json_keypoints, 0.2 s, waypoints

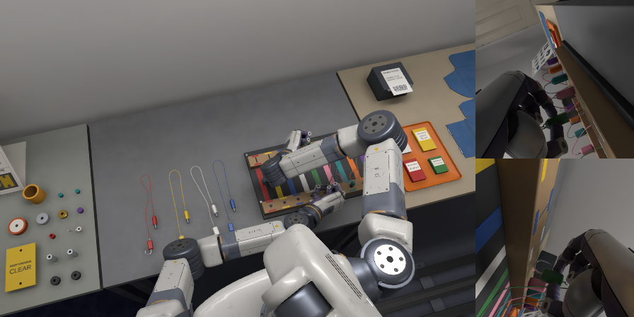R 517 -358 868, -9 -92 -39, 100 -10 -1, 4, tips 17 32 106, 18 59 107, 7 44 67, -10 42 60, -22 41 54. L 365 -338 875, 84 -41 -35, 43 90 -3, 2, tips 18 -34 107, 18 -57 108, 7 -44 66, -10 -42 59, -21 -40 53. Base. Camera 44 86 1936, 43 -16 -89, -34 -94 0
{"right": {"points": [528.7, -247.5, 914.2, 505.3, -356.4, 867.9, 529.6, -358.8, 867.6], "thumb": [17.2, 32.3, 105.7], "index": [18.2, 59.5, 107.4], "middle": [6.7, 44.1, 66.5], "ring": [-9.9, 41.7, 59.6], "little": [-21.7, 40.7, 54.0]}, "left": {"points": [263.7, -289.2, 916.8, 369.8, -328.3, 874.8, 360.3, -348.4, 875.5], "thumb": [17.9, -33.5, 106.7], "index": [18.4, -57.2, 107.9], "middle": [6.6, -44.3, 66.3], "ring": [-9.8, -42.2, 59.0], "little": [-21.1, -40.4, 53.1]}, "base": [0.0, 0.0, 0.000]}

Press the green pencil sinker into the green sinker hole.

{"right": {"points": [528.3, -248.2, 911.4, 506.0, -356.9, 864.3, 528.3, -359.1, 864.0], "thumb": [17.1, 33.1, 105.0], "index": [18.4, 57.2, 106.3], "middle": [6.7, 44.1, 66.2], "ring": [-10.0, 41.7, 59.0], "little": [-21.1, 40.7, 53.7]}, "left": {"points": [264.0, -289.4, 906.3, 369.4, -329.6, 864.4, 360.9, -347.7, 865.0], "thumb": [18.1, -36.9, 105.2], "index": [19.0, -54.0, 106.4], "middle": [6.6, -44.4, 66.5], "ring": [-10.0, -42.3, 58.5], "little": [-20.7, -40.4, 53.0]}, "base": [0.0, 0.2, 0.000]}
